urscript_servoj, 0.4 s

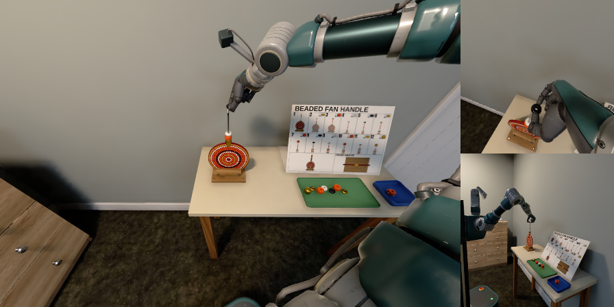R joints -14 133 20 110 104 -41 77, 557 -237 326, 18 38 -91, 90 -44 -1, 10, tips 18 29 107, 18 63 109, 7 44 64, -10 42 58, -22 41 52. Torso joints 527. Base. Head -25 42. Camera 129 -39 555, 67 -31 -67, -42 -91 0
servoj([-0.2388, 2.3135, 0.3477, 1.9123, 1.8076, -0.7177, 1.3413])
rq_move(229)
set_thumb([0.018, 0.029, 0.107])
set_index([0.018, 0.063, 0.109])
set_middle([0.007, 0.044, 0.064])
set_ring([-0.010, 0.042, 0.058])
set_little([-0.022, 0.041, 0.052])
set_torso([0.527])
set_base([0.000, 0.000, 0.0000])
set_head([-0.4368, 0.7324])

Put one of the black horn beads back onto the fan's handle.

servoj([-0.2530, 2.3278, 0.3526, 1.9115, 1.7982, -0.7008, 1.3633])
rq_move(239)
set_thumb([0.017, 0.030, 0.106])
set_index([0.018, 0.058, 0.107])
set_middle([0.007, 0.044, 0.067])
set_ring([-0.010, 0.042, 0.059])
set_little([-0.021, 0.041, 0.054])
set_base([0.000, 0.000, -0.0003])
set_head([-0.4349, 0.7330])
